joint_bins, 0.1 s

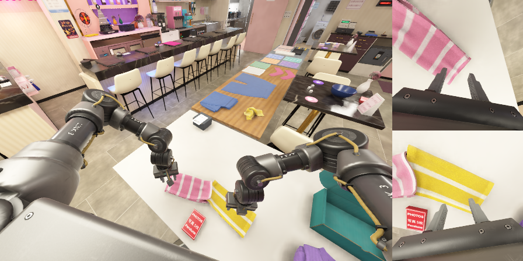R joints 80 10 -118 121 -68 -23 10, 337 -105 92, 0 0 -100, 14 -99 0, 51. L joints 85 32 -124 119 -59 -21 19, 387 239 86, 0 0 -100, -45 89 0, 50. Torso joints 835. Base. Head 15 45. Camera 129 21 754, 68 18 -71, 26 -97 0

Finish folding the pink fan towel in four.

127 132 127 130 128 126 137 119 130 126 125 127 131 129 120 116 128 128 128 128 128 128
